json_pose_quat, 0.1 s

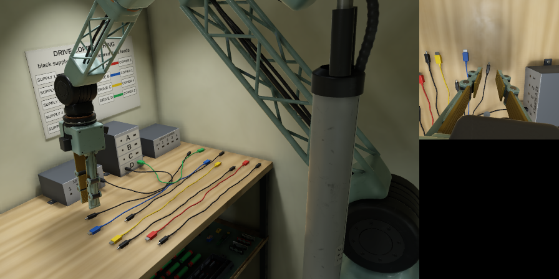R 717 399 68, -2 7 -100, 97 24 0, 40. Base. Camera -292 537 613, 81 -46 -37, -51 -86 -5
{"arm": {"position": [0.717, 0.399, 0.068], "rotation": [0.027, -0.615, -0.788, -0.022], "gripper": 0.040}, "base": [0.000, 0.000, 0.000]}

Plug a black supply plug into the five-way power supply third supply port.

{"arm": {"position": [0.715, 0.398, 0.061], "rotation": [0.027, -0.618, -0.785, -0.022], "gripper": 0.022}}
